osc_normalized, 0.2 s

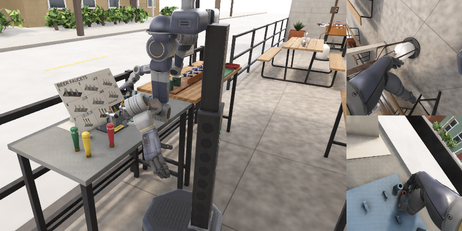R 578 -384 3, -2 -1 -100, 95 31 -3, 11, tips 17 29 106, 17 65 107, 6 43 74, -10 40 66, -21 39 60. L -28 462 139, -58 -43 -69, 5 -87 49, 96, tips 15 12 123, 21 -106 124, 4 -106 125, -13 -107 122, -28 -104 102. Base. Camera -269 1202 682, 26 -87 -42, -96 -30 3

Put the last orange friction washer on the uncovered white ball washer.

[0.000, 0.000, 0.000, 0.000, 0.000, 0.000, 0.93, -0.001, 0.032, 0.000, 0.001, -0.031, 0.001, 0.000, 0.000, 0.000, 0.000, 0.000, 0.000, 0.000, 0.000, 0.000, 0.000, 0.000, 0.000, 0.000, 0.000, 0.000, -1.00, 0.000, 0.000, 0.000, 0.000, 0.000, 0.000, 0.000, 0.000, 0.000, 0.000, 0.000, 0.000, 0.000, 0.000, 0.000, 0.000, 0.000, 0.000]
